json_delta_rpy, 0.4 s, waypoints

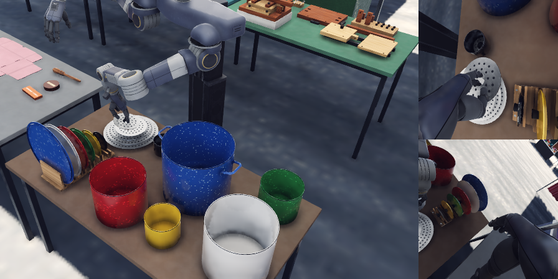R 403 -404 521, -12 -8 -99, 81 57 -14, 96, tips 15 -12 123, 21 106 124, 4 106 125, -13 107 122, -28 104 102. L 349 -130 199, 38 -34 -86, 73 -47 50, 31, tips 23 -76 101, 23 -131 109, 4 -111 125, -10 -38 59, -21 -37 54. Base. Camera 987 1302 1345, -51 -58 -64, -78 63 5

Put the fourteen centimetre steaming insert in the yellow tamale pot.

{"right": {"position": {"x": 0.0, "y": 0.0, "z": 0.2}, "rotation": {"roll": -0.1, "pitch": 0.0, "yaw": 0.0}}, "left": {"position": {"x": 53.2, "y": 79.3, "z": 29.2}, "rotation": {"roll": 0.9, "pitch": -0.5, "yaw": 17.8}, "grip": 0.30, "thumb": {"thumb_x": 0.7, "thumb_y": 0.2, "thumb_z": -0.2}, "index": {"index_x": 10.5, "index_y": -9.1, "index_z": -8.8}, "middle": {"middle_x": -6.7, "middle_y": 13.1, "middle_z": 2.6}, "ring": {"ring_x": -0.2, "ring_y": -0.5, "ring_z": -0.3}, "little": {"little_x": 0.6, "little_y": -0.1, "little_z": 0.2}}, "base": {"forward": -0.3, "left": 0.2, "turn_left": 0.0}}
